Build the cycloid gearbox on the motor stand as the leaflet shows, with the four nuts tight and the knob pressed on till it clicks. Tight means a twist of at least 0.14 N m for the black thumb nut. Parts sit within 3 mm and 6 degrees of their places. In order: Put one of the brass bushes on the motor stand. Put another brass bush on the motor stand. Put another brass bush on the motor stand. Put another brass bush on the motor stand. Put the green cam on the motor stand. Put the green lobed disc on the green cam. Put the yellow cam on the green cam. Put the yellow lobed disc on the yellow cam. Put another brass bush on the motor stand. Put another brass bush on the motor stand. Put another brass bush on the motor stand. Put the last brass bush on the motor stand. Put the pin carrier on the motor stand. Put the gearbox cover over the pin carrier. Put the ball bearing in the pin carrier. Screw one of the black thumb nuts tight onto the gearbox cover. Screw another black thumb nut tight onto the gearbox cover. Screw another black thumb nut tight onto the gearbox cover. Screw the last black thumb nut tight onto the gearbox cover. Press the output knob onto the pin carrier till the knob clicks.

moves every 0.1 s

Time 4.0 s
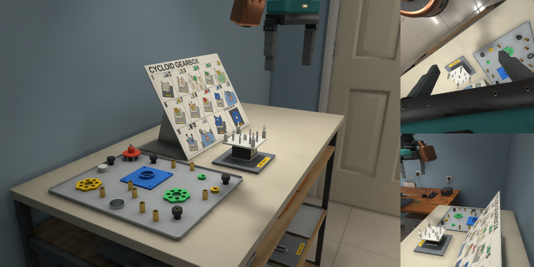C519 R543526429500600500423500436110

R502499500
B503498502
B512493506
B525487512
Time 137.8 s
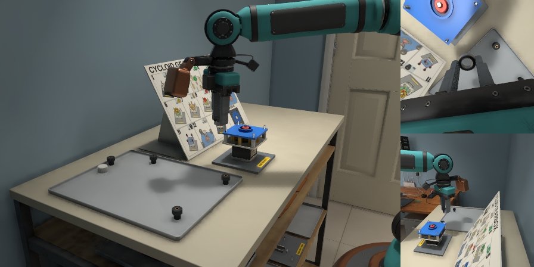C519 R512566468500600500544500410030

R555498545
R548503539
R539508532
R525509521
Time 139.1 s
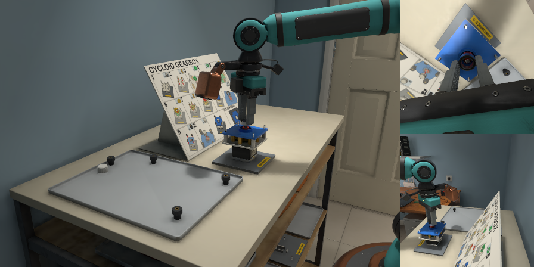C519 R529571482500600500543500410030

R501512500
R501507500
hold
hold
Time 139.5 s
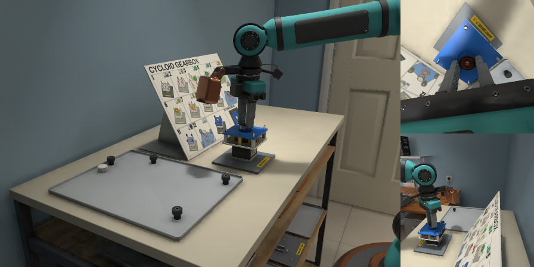C519 R529574482500600500543501410030

hold
R502497500
R502494500
R502492500
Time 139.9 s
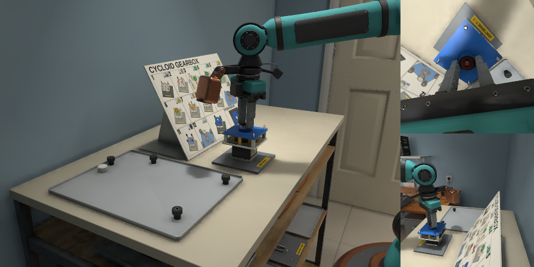C519 R529574482500600500543500410030

R502491500
hold
R501496500
hold
hold
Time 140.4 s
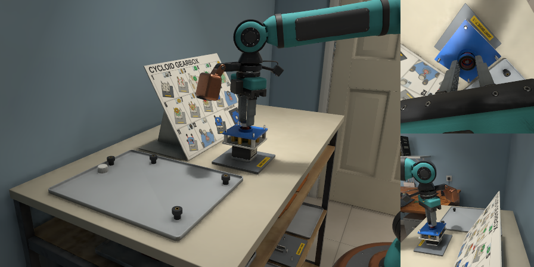C519 R529572482500600500543500410030

R500500499499500502500
R500502499498500504500
R501505499
R501507500
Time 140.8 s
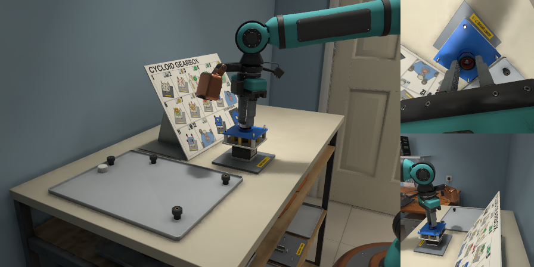C519 R529573481497600499543500410030

R501506500
R501504500
hold
hold
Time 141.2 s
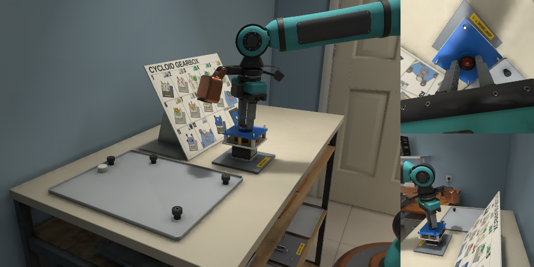C519 R529574481497600498543500410030

hold
R501499500
R501500500500500500515
R501500500500500500507
hold
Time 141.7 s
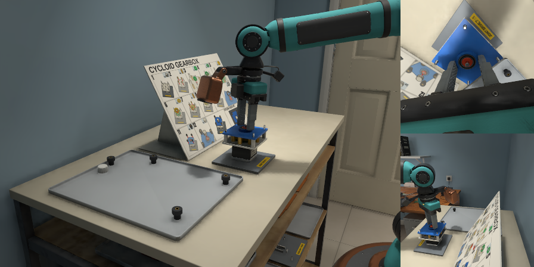C519 R529575481497600498543500410037

hold
R501497500
R501488499
R499478494500499500500
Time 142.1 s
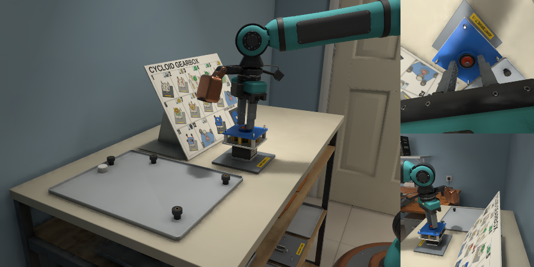C519 R529573481497600498543500410037

R492475477500496500500
R484479458501494499500
R477488442501492499500
R474497433501491499497
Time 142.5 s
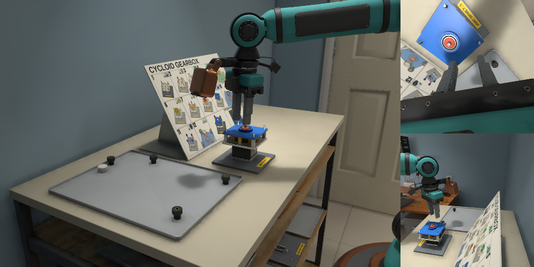C519 R524568469498600500548501413037

R473505430500490499500
R474514432500490499500
R478530443500490499500
R484546458500490499500
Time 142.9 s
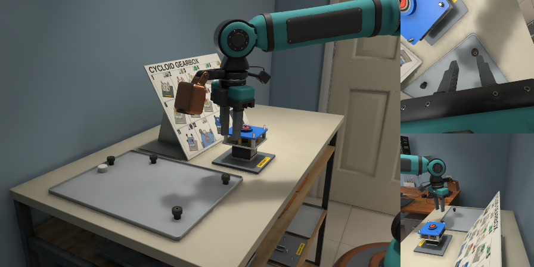C519 R515573449499600501558501418034

R491554475500492499500
R496552487500494499497
R500539494500496500500
R501525497
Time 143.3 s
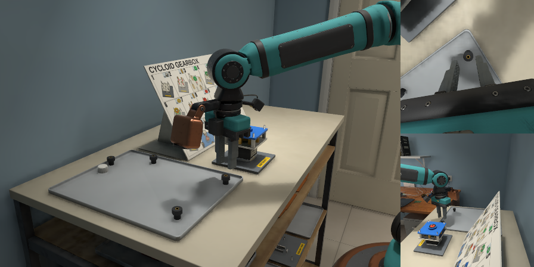C519 R513589444500600501563500422031

R502513499
hold
R501501500
hold
hold
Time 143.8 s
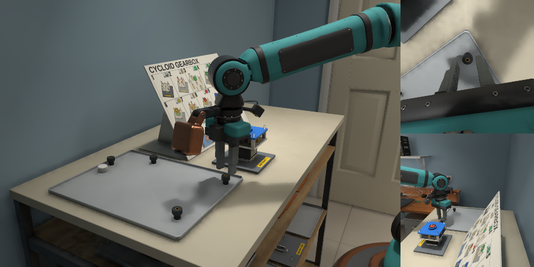C519 R513591444500600501563501423031

R501507500
R501515499
R501518499
R501516500
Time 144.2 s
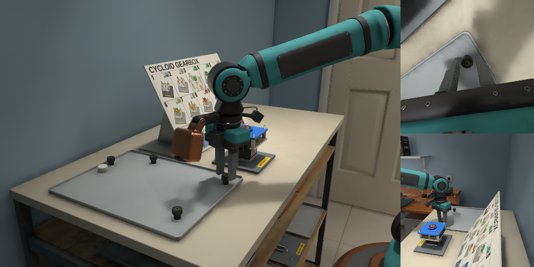C519 R513595444500600501563500423031

hold
hold
hold
R501500500500500500468
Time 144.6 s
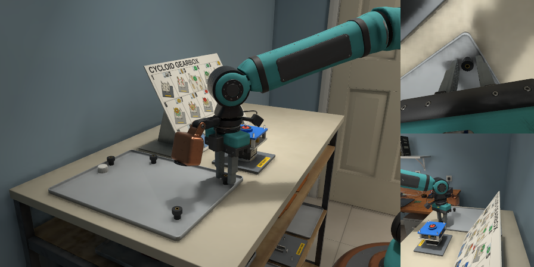C519 R513597444500600501563501423031

R501499500
hold
hold
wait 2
R501488500500499500500
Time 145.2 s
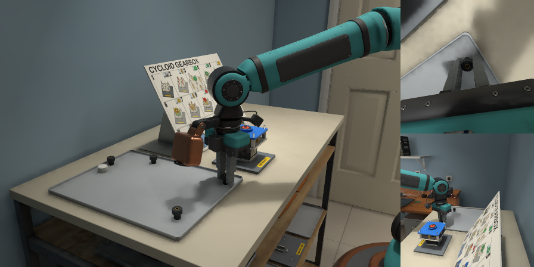C519 R513597444500600501563500423021

R501476500500497500500
R501457500500492500500
R502443501500486500500
R503433504500482500500
